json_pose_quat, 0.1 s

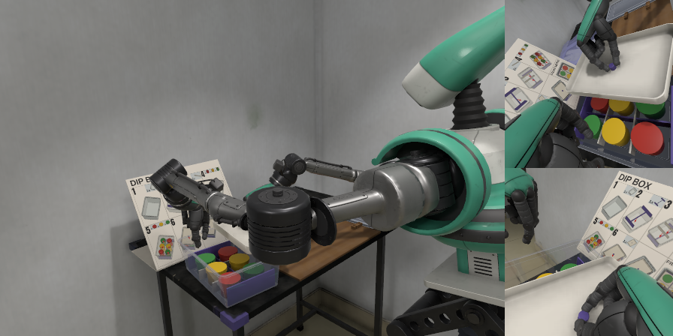R 525 231 924, -20 38 -90, 89 46 0, 3, tips 17 33 124, 16 58 126, 6 45 63, -10 42 56, -22 41 51. L 511 416 954, -1 -1 -100, -59 81 0, 16, tips 15 -25 124, 15 -68 126, 7 -43 75, -10 -40 66, -21 -39 59. Base. Camera -221 845 1341, 74 -62 -24, -65 -76 -5
{"right": {"position": [0.525, 0.231, 0.924], "rotation": [0.188, -0.507, -0.833, -0.115], "gripper": 0.003, "thumb": [0.017, 0.033, 0.124], "index": [0.016, 0.058, 0.126], "middle": [0.006, 0.045, 0.063], "ring": [-0.010, 0.042, 0.056], "little": [-0.022, 0.041, 0.051]}, "left": {"position": [0.511, 0.416, 0.954], "rotation": [0.003, 0.311, -0.950, 0.003], "gripper": 0.016, "thumb": [0.015, -0.025, 0.124], "index": [0.015, -0.068, 0.126], "middle": [0.007, -0.043, 0.075], "ring": [-0.010, -0.040, 0.066], "little": [-0.021, -0.039, 0.059]}, "base": [0.000, 0.000, 0.000]}

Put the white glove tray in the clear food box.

{"right": {"position": [0.528, 0.255, 0.924], "rotation": [0.187, -0.507, -0.833, -0.116], "gripper": 0.000, "thumb": [0.018, 0.048, 0.119], "index": [0.019, 0.043, 0.120], "middle": [0.006, 0.044, 0.063], "ring": [-0.010, 0.043, 0.056], "little": [-0.021, 0.041, 0.051]}, "left": {"position": [0.503, 0.462, 0.954], "rotation": [0.003, 0.238, -0.971, 0.002], "gripper": 0.015, "index": [0.015, -0.069, 0.126], "middle": [0.007, -0.043, 0.074], "little": [-0.021, -0.039, 0.060]}}
